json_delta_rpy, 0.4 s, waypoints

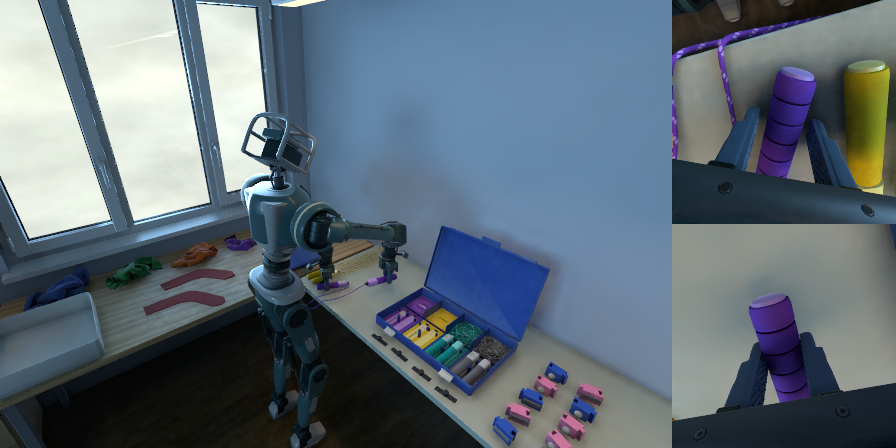R 504 -151 69, 1 0 -100, -28 -96 -1, 30. L 272 55 20, -1 0 -100, 46 89 0, 44. Base. Camera -553 -1113 1064, 55 71 -44, 79 -61 -1

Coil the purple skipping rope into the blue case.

{"right": {"position": {"x": -29.1, "y": -4.8, "z": 30.0}, "rotation": {"roll": -0.1, "pitch": 0.4, "yaw": -29.5}, "grip": 0.00}, "left": {"position": {"x": -0.8, "y": -0.3, "z": -9.4}, "rotation": {"roll": 0.1, "pitch": 0.1, "yaw": 0.0}, "grip": 0.00}}
